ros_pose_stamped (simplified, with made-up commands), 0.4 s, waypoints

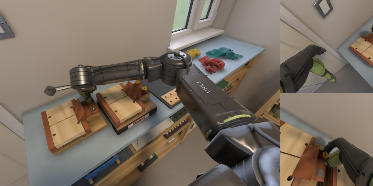R 576 -7 86, 4 -2 -100, 100 -1 4, 18, tips 13 30 124, 24 63 125, 7 63 125, -10 43 56, -22 42 51. L 479 331 318, 0 -1 -100, -100 0 0, 96, tips 15 12 123, 21 -106 124, 4 -106 125, -13 -107 122, -28 -104 102. Base. Camera 96 -36 517, 65 -33 -69, -45 -89 0
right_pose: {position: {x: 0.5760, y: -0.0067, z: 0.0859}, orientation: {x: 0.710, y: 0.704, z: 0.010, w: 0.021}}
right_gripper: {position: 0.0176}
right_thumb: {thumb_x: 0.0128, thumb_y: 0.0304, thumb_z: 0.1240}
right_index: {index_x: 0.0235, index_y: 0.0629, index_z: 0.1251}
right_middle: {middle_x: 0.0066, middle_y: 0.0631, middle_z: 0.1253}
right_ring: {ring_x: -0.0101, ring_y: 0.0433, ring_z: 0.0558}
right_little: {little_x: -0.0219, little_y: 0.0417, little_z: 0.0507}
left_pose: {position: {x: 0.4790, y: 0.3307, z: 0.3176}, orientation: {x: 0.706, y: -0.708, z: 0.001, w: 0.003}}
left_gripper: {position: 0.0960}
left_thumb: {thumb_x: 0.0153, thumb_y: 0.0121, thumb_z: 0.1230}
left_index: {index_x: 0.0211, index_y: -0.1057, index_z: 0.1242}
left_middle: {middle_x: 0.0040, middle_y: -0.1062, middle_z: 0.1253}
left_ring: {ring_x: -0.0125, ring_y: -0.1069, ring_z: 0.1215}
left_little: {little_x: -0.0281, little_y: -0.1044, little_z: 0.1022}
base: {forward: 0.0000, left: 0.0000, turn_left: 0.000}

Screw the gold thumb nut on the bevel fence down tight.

right_pose: {position: {x: 0.5767, y: -0.0057, z: 0.0848}, orientation: {x: 0.731, y: 0.682, z: 0.009, w: 0.017}}
right_gripper: {position: 0.0000}
right_thumb: {thumb_x: 0.0280, thumb_y: 0.0587, thumb_z: 0.1128}
right_index: {index_x: 0.0214, index_y: 0.0518, index_z: 0.1216}
right_middle: {middle_x: 0.0055, middle_y: 0.0483, middle_z: 0.1183}
right_ring: {ring_x: -0.0102, ring_y: 0.0430, ring_z: 0.0557}
right_little: {little_x: -0.0213, little_y: 0.0409, little_z: 0.0514}
left_pose: {position: {x: 0.4793, y: 0.3310, z: 0.3174}, orientation: {x: 0.706, y: -0.708, z: 0.000, w: 0.003}}
left_thumb: {thumb_x: 0.0149, thumb_y: 0.0115, thumb_z: 0.1231}
